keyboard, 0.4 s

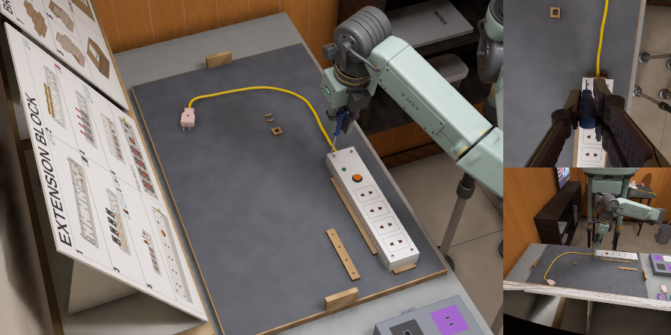R 140 972 935, -8 98 16, 91 1 41, 14. Base. Camera 1124, -2 76 65, 100 2 0

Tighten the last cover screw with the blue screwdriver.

> a2 e51 x8
